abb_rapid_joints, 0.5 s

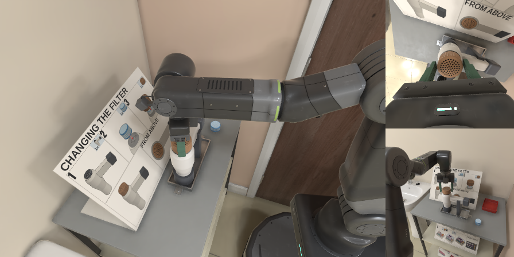R joints 4 28 66 0 86 168, 571 -97 1034, 0 0 -100, 15 -99 0, 66. Torso joints 350. Base. Camera 488 311 1558, 8 -66 -75, -99 -10 -2
MoveAbsJ [3.6,28.2,65.8,0.2,86.1,167.9], vmax, fine, tool0;
g_MoveTo 65.9;
Set_torso [350.2];
Set_base [0.0,0.0,0.0];

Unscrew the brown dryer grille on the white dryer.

MoveAbsJ [3.6,28.2,65.7,0.2,86.2,164.6], vmax, fine, tool0;
g_MoveTo 43.9;
